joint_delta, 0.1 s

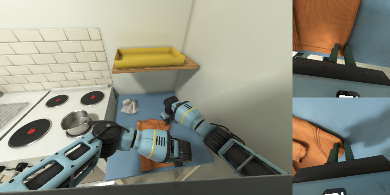R joints 58 14 -50 55 45 -90 5, 538 -187 815, -6 -1 -100, 40 -92 -2, 18. L joints 72 -16 -108 77 57 -78 108, 294 -161 816, 17 0 -98, 9 -100 1, 19. Torso joints 514. Base. Head -3 40. Camera 101 -4 1449, 76 -4 -64, -5 -100 0

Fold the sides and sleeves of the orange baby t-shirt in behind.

R498500500504500501503496 L500503498503498499501495 B500500500
